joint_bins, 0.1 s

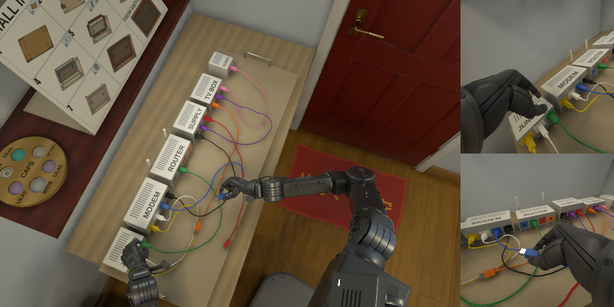R joints 12 52 -31 119 19 -48 96, 518 -196 109, 33 61 -72, 88 -47 1, 4, tips 13 28 105, 13 51 105, 6 38 52, -9 36 47, -18 35 43. L joints 54 38 -58 90 51 -43 41, 637 104 169, 14 -42 -90, -96 17 -23, 8, tips 13 -25 104, 13 -54 105, 5 -37 62, -8 -34 56, -18 -33 50. Torso joints 775. Base. Camera 307 168 1397, 20 -36 -91, -85 -53 3

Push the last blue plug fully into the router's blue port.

133 116 128 121 117 119 133 0 129 132 125 129 124 125 128 127 129 128 128 128 128 128 128 131 121 126 119 128 132 121 0 128 124 127 129 132 127 128 128 128 128 128 128 128 128 128 128 128 128 128
